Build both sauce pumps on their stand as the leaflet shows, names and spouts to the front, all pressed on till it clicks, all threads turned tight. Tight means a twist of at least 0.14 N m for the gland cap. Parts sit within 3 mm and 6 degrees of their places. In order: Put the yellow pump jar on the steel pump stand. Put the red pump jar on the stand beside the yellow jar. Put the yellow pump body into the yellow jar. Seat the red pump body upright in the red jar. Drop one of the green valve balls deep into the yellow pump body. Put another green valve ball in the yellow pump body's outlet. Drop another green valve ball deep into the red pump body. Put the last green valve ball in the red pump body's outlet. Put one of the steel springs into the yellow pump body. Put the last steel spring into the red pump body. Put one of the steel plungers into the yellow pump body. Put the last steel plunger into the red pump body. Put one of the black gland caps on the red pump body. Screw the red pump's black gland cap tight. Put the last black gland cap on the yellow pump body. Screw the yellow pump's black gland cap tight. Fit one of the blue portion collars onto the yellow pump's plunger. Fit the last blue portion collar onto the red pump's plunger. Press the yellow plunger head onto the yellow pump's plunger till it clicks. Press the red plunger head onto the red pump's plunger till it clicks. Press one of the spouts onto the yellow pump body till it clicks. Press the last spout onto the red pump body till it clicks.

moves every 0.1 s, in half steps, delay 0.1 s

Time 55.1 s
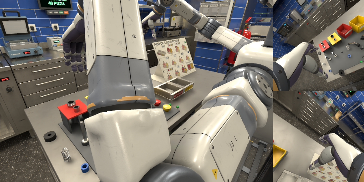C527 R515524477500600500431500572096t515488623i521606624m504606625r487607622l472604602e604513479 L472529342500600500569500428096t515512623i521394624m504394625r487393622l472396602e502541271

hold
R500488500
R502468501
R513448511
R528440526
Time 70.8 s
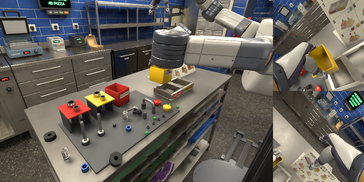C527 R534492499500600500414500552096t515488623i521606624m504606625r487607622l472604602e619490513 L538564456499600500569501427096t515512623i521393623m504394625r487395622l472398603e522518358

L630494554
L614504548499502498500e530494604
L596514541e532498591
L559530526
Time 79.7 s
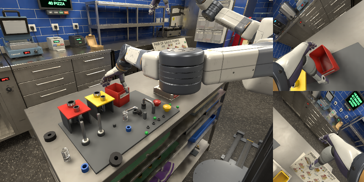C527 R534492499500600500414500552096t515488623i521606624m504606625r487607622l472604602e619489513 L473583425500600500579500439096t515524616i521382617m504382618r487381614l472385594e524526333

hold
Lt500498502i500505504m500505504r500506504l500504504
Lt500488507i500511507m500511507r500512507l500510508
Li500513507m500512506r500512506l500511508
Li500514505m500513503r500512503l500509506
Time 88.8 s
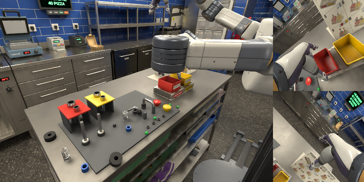C527 R534492499500600500414500552096t515488623i521606624m504606625r487607622l472604602e619490513 L546572448507600501569496427096t515516622i523391623m506390623r488444605l473428606e522521355

hold
hold
L498478501r500500498e499484496
L495458497500502500500t500494502i500508502m500506500l500500496e500472492
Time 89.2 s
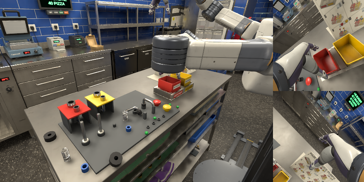C527 R534492499500600500414500552096t515488623i521606624m504606625r487607622l472604602e619490513 L546572448507600501569496427096t515513623i523394624m506394626r490460567l479461563e522521355

L477458490500504500500t500488502i500517502m500512500e502472475
L456478476500508500500t500488501i500515501
L426492462501514502500t500489500i500510500m500511500
L400498450501520502500t500491499i500509499m500511499
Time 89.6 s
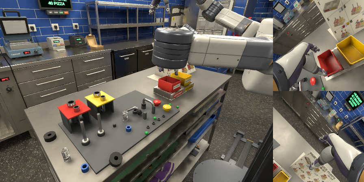C527 R534493499500600500414500552096t515488623i521606624m504606625r487607622l472604602e619490513 L542565446507600501566496425080t515502625i523409626m506404626r490460566l479461560e522517350

L385504442501524502500t500489500i500511500m500512500
L380506439501524504500t500488500i500505500m500512500e518508412
L376506438501524504500t500493500i500501500m500502500r500500499
L378506439501524504500t500498500i500502500m500504500r500501500
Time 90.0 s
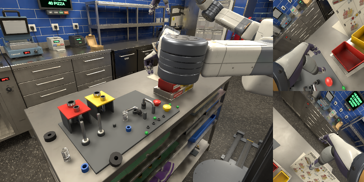C527 R534492499500600500414500552096t515488623i521606624m504606625r487607622l472604602e619490513 L521565435506600500554497416055t515489625i523420626m506418625r490460566l479461560e524519332

L376508438501526504500i500501500m500501500r500501500
L376504438501526504500t500492499i500505499m500506499r500500499l500499499
L378504439501526504500t500497500i500502500m500501500r500499500l500499500
L376504438499524504500t500493499i500504499m500504499r500499499l500500499
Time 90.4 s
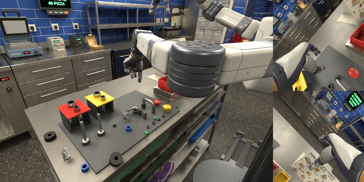C527 R534492499500600500414500552096t515488623i521606624m504606625r487607622l472604602e619489513 L496566423504600500539499408049t515485624i523421625m506422625r490460566l479461559e527521322

L378506439499526504500t500502500i500499500m500499500r500500501l500500501
L379506441500526506500e490508532
L386506444502524506500e482504548
L395504447501520504500
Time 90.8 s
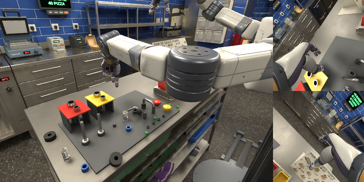C527 R534492499500600500414500552096t515488623i521606624m504606625r487607622l472604602e619489513 L471567411502600500523499403045t515483624i523423625m506423625r490460566l479461560e526524325

L417502460499516504500
L443504472499512502500
L471502485
hold
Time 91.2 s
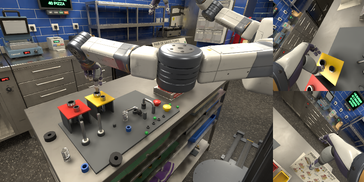C527 R534492499500600500414500552096t515488623i521606624m504606625r487607622l472604602e619489513 L454568403500600500511500401047t515484624i523422625m506422625r490460566l478461560e523524337

hold
hold
hold
hold
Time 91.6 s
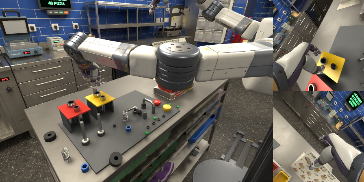C527 R534492499500600500414500552096t515488623i521606624m504606625r487607622l472604602e619489513 L453568402500600500510500401047t515484624i523422625m506422625r490460566l478461560e523524339

hold
hold
L500518500
L500536500
L500546500
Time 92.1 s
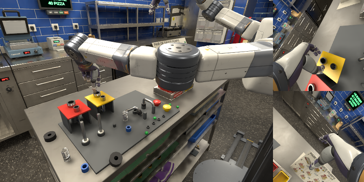C527 R534492499500600500414500552096t515488623i521606624m504606625r487607622l472604602e619489513 L453570402500600500510500401047t515484624i523422625m506422625r490460566l478461560e523525339

L500540500
L501524502
hold
hold
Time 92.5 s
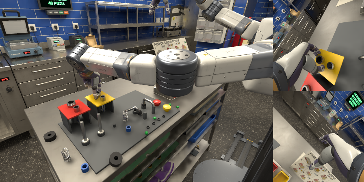C527 R534492499500600500414500552096t515488623i521606624m504606625r487607622l472604602e619489513 L453577402500600500510500401047t515484624i523422625m506422625r490460566l478461560e523529339

L500500500t500494500i500505500m500505500
Lt500488500i500511500m500511500
Li500511500m500511500
Lt500490500i500511500m500511500
